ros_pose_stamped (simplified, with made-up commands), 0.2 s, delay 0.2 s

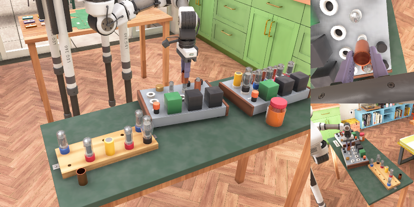R 590 210 149, 0 0 -100, -96 27 0, 28. Base. Camera 1504 -473 729, -73 42 -54, 51 86 -1
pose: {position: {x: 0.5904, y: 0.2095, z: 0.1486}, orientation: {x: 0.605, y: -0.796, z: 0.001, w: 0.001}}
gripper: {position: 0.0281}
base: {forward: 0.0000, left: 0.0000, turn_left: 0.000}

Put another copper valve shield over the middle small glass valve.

pose: {position: {x: 0.5904, y: 0.2092, z: 0.1130}, orientation: {x: 0.605, y: -0.796, z: 0.001, w: 0.000}}
gripper: {position: 0.0014}
base: {forward: -0.0001, left: 0.0000, turn_left: 0.000}
